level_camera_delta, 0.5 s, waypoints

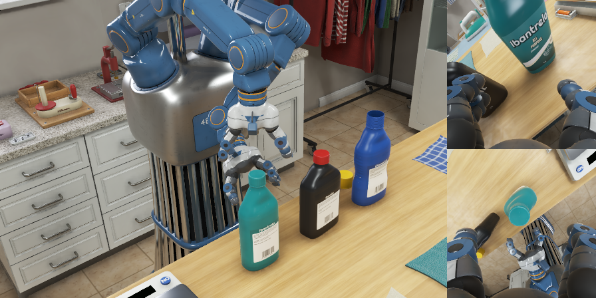R 31 559 980, 0 100 0, -99 0 12, 115, tips 0 -70 116, 15 68 118, -15 69 118. L 28 741 1104, 31 49 -81, -90 42 -10, 92, tips 0 59 116, 15 -56 118, -15 -55 117. Camera 1765, -3 49 87, 100 7 0

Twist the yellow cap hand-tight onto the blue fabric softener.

R500501500500500500500t500498499i500503499m500501500 L586498566536586446482t500491500i500509500m500508500
